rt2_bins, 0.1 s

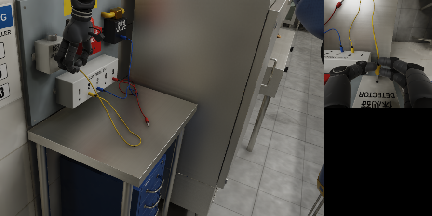R 392 -937 255, 7 -13 -99, 90 44 1, 3, tips 0 -14 159, 15 10 160, -15 14 161. Base. Camera 818 -37 701, -60 -63 -50, -77 62 13

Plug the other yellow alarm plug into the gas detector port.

0 129 126 128 128 128 128 255 128 128 128 128 128 128 128 128 128 128 128 128
